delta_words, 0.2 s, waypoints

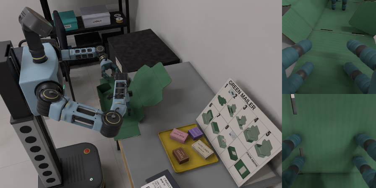R -116 1019 1024, 0 100 1, -28 -1 96, 72, tips 19 -44 131, 19 44 131, -19 45 131, -19 -45 131. L -208 997 1308, 42 33 -85, -90 0 -44, 46, tips 19 31 131, 19 -31 131, -19 -31 131, -19 31 131. Base. Camera 1815, -1 66 75, 100 2 0

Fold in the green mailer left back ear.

R down 8 tipaway 0 open 2t500500500i500501500m500500500r500499500 L right 66 down 5 away 26 tipaway 2 cw 5 tipleft 1 open 1t500500500i500499500m500500500r500500500 B500500500
